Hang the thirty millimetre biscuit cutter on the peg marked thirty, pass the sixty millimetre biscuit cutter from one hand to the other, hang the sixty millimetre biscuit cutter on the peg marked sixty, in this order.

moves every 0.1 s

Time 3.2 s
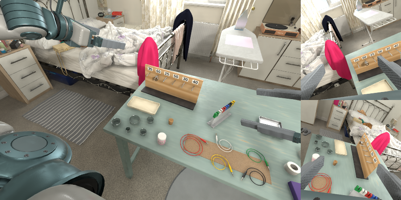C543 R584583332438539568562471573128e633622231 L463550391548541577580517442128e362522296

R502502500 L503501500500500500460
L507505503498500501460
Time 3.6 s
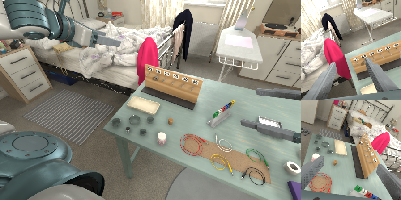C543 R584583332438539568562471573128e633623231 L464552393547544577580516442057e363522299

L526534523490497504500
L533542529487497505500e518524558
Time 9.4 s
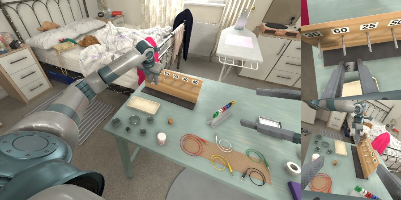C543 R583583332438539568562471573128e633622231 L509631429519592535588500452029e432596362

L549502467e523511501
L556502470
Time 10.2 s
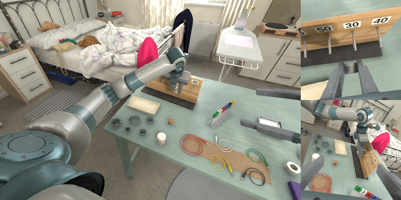C543 R583583332438539568562471573128e632622231 L542631410518592534588500452029e458602364

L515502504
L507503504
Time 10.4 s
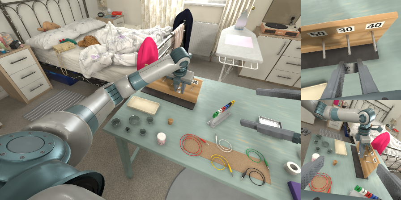C543 R583583332438539568562471573128e632622231 L545631411518592534588500452029e461601364

hold
hold
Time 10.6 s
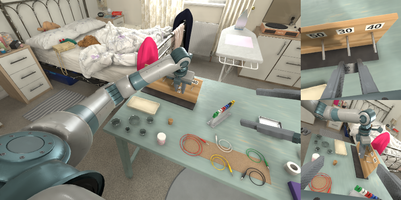C543 R583583332438539568562471573128e632622231 L546631411519592534588500452029e461601364

hold
hold
L506501508
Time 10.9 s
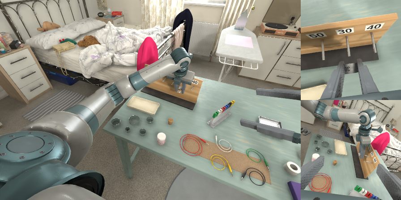C543 R583583332438539568562471573128e632622231 L546631411519592534588500452029e461601364

L510501515501500499500
L514501523502500499500
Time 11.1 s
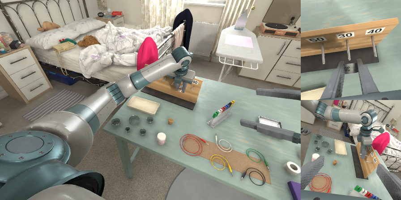C543 R583583332438539568562471573128e632622231 L547631414519592534587500452029e463601364

L515502526
L514504524502500499500
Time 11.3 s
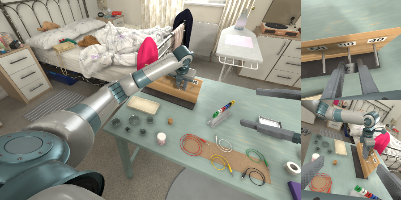C543 R583583332438539568562471573128e632622231 L550631418519592535588500452029e465599365

L512506519502500499500
L508508512
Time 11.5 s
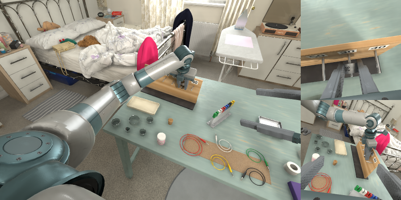C543 R583583332438539568562471573128e632622231 L551632421520591536587500452029e467599365

L504509506
hold
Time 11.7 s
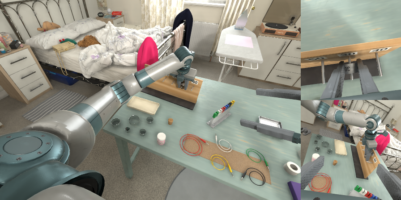C543 R583583332438539568562471573128e632622231 L552633422520591537587500452029e468599365

hold
hold
hold
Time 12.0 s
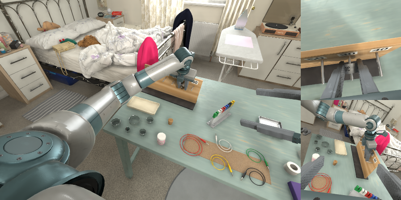C543 R583583332438539568562471573128e632622231 L552634422520591537587500452029e468599365

L501502500500500500523
hold
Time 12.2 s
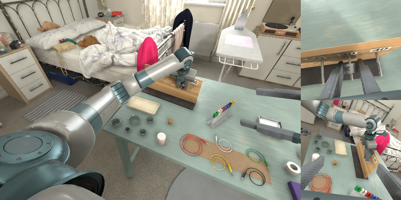C543 R583583332438539568562471573128e632622231 L552634422520591537587500452049e468599365

hold
hold
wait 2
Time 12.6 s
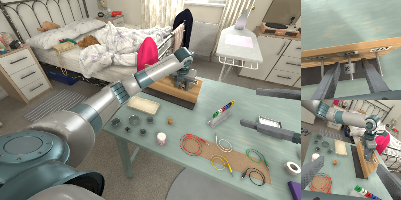C543 R583583332438539568562471573128e632622231 L552634422520591537587500452052e467599365

R494506503499501500460 L498496494e488505499
R484511507498503501460 L494490486
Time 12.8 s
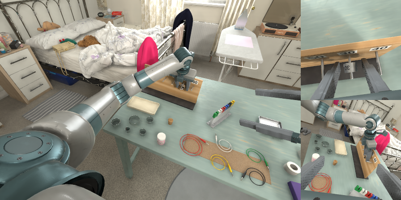C543 R582584332438539568562471573111e632622231 L551633421520591537587500451052e467599364

R470517511496504501460 L487483476
R460522515495506501486 L480478470501501499500
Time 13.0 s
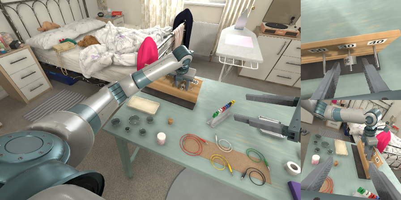C543 R576586334440541569564474572082e630624232 L548629417521590537587500451052e465600364

R453526517494507500500 L470479468502503497500
R449528518493508501500e465515531 L461482471504504495500
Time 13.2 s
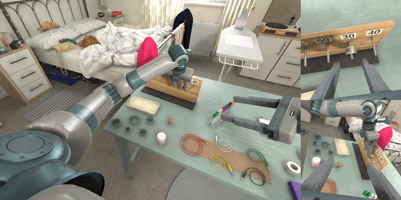C543 R570590337442542569566476571082e626626236 L545626413522590538587499450052e459600364

R448529519493508501500e460516533 L452486475506506493500
R447529519493508501500e455516534 L448490478508507491500
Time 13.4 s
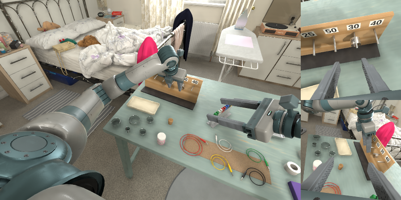C543 R559596341446546570571480568082e620629240 L535623407529586541585497447052e448602363

R448529519493509501500 L445493480509508490500
R448529518493509500500 L444493481509509490500
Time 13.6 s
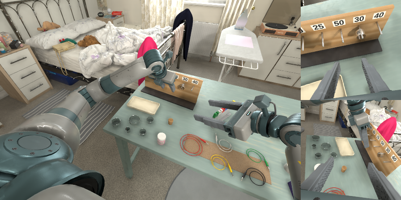C543 R549600344449548571574483565082e613632244 L525622404536582545582495443052e433602360

R449529517493508500500 L446492481509509490500e393480462
R451527517494508501500 L448492481509509490500e395468457
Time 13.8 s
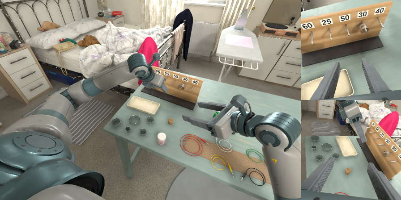C543 R543604346452551571577485562082e606634249 L518621402541578547580494440052e417600355

R457524515494507501500 L456493483508508492500
R464521513495506501500 L463494486506507493500
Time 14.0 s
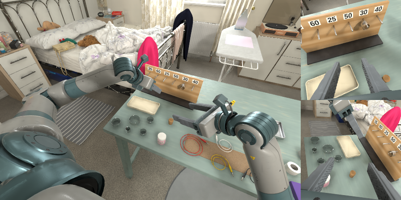C543 R535608349455553572579487559082e599636252 L509619399548573549576493436052e402596348

R470518511496505500500 L470494489505505494500e427428466
R473518510496504500500 L473495490505505494500e436406469
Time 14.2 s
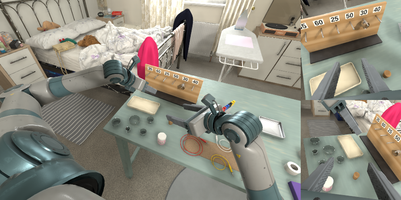C543 R529611351457555572581489557082e594637255 L503618397552569550574492433052e392588343

R474516510496504500500 L476495491506504494500e448387474
R474515509496504501500 L479495491505505494500e464378478
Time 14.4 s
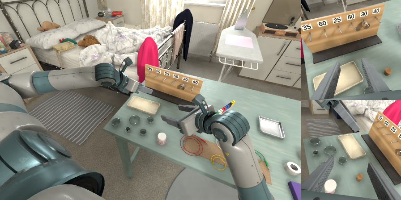C543 R523614353459557571583491555082e590638257 L497616395557564552572492431052e383574339

R475515509497504501500 L479497489504505495500e476379479
R476515509497504501500 L476497489504506496500e484393476
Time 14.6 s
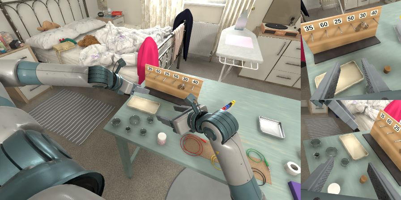C543 R519616355460558571584492553082e585638258 L493615393560561552570492429052e378557336

R476515509497504500500e473497515 L474498489504505496500
R476515509497504500500e482492517 L474497490504505495500
